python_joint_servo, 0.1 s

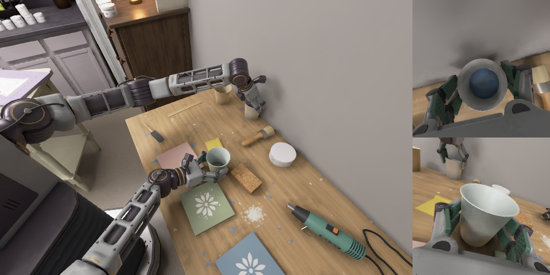R joints 83 -17 -111 69 0 -42 -77, 572 412 41, 69 68 -26, 70 -71 2, 80. L joints 52 61 -28 62 45 -78 -148, 666 756 83, 36 35 -86, 71 -70 1, 87. Torso joints 299. Camera 646 44 672, -19 60 -78, 96 27 -2
right.servo_j([1.441, -0.304, -1.935, 1.207, -0.008, -0.727, -1.349])
right.gripper.move(0.080)
left.servo_j([0.911, 1.067, -0.495, 1.079, 0.787, -1.361, -2.576])
left.gripper.move(0.087)
torso.move(0.299)

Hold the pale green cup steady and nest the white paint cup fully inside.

right.gripper.move(0.078)
left.servo_j([0.912, 1.068, -0.494, 1.080, 0.788, -1.363, -2.577])
left.gripper.move(0.084)
